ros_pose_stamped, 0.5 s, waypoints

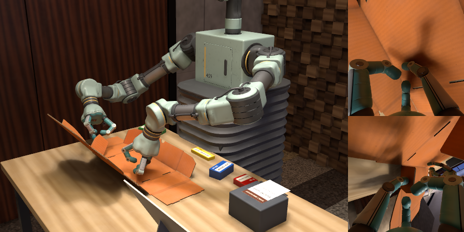R 566 -134 62, 21 74 -64, -24 67 70, 10, tips 0 -1 147, 17 9 108, -16 10 109. L 535 75 14, 21 -33 -92, -98 -2 -22, 12, tips 0 -3 144, 16 -10 108, -17 -10 109. Base. Camera 1166 1147 657, -56 -76 -34, -80 60 -1
right_pose: {position: {x: 0.5656, y: -0.1342, z: 0.0621}, orientation: {x: -0.070, y: 0.902, z: 0.400, w: 0.148}}
right_gripper: {position: 0.0103}
right_thumb: {thumb_x: 0.0000, thumb_y: -0.0013, thumb_z: 0.1472}
right_index: {index_x: 0.0166, index_y: 0.0092, index_z: 0.1079}
right_middle: {middle_x: -0.0164, middle_y: 0.0100, middle_z: 0.1086}
left_pose: {position: {x: 0.5346, y: 0.0748, z: 0.0143}, orientation: {x: 0.687, y: -0.699, z: 0.197, w: 0.042}}
left_gripper: {position: 0.0115}
left_thumb: {thumb_x: 0.0000, thumb_y: -0.0028, thumb_z: 0.1442}
left_index: {index_x: 0.0164, index_y: -0.0096, index_z: 0.1082}
left_middle: {middle_x: -0.0169, middle_y: -0.0097, middle_z: 0.1087}
base: {forward: 0.0000, left: 0.0000, turn_left: 0.000}

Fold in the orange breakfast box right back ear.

right_pose: {position: {x: 0.5607, y: -0.0646, z: 0.0542}, orientation: {x: 0.011, y: 0.925, z: 0.343, w: 0.163}}
right_gripper: {position: 0.0107}
right_thumb: {thumb_x: 0.0000, thumb_y: 0.0018, thumb_z: 0.1462}
right_index: {index_x: 0.0167, index_y: 0.0093, index_z: 0.1079}
right_middle: {middle_x: -0.0164, middle_y: 0.0092, middle_z: 0.1091}
left_pose: {position: {x: 0.5279, y: 0.0756, z: -0.0024}, orientation: {x: 0.689, y: -0.700, z: 0.184, w: 0.050}}
left_gripper: {position: 0.0338}
left_thumb: {thumb_x: 0.0000, thumb_y: 0.0370, thumb_z: 0.1570}
left_index: {index_x: 0.0163, index_y: -0.0095, index_z: 0.1080}
left_middle: {middle_x: -0.0168, middle_y: -0.0096, middle_z: 0.1086}
base: {forward: -0.0002, left: 0.0000, turn_left: 0.000}
